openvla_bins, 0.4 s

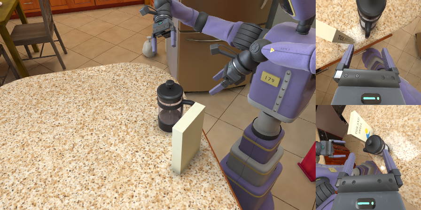R 21 -208 856, 2 97 -24, -83 15 54, 68. L 189 -68 793, -55 46 69, 32 -65 69, 68. Camera 736, -3 -73 -68

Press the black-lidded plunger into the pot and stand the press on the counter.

done
